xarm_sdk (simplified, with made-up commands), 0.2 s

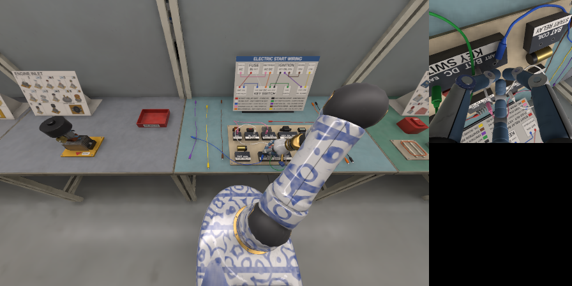R 445 -147 76, 33 39 -86, 55 66 51, 8, tips 0 -8 147, 12 7 147, -11 7 146. Base. Head 0 55. Camera 12 151 771, 57 0 -82, 0 -100 0
arm.set_servo_cartesian([445.2, -146.9, 76.1, 149.1, 0.3, 140.2])
arm.set_gripper_position(45)
arm.move_thumb(0.0, -8.4, 147.0)
arm.move_index(11.8, 6.9, 147.0)
arm.move_middle(-11.5, 6.8, 146.4)
base.move(0.0, 0.0, 0.0)
head.move(0.0, 55.0)

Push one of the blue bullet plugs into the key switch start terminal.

arm.set_servo_cartesian([445.3, -147.0, 90.5, 149.1, 0.7, 140.5])
arm.set_gripper_position(43)
arm.move_thumb(0.0, -8.2, 146.9)
arm.move_index(11.2, 7.2, 146.2)
arm.move_middle(-11.9, 6.3, 147.2)
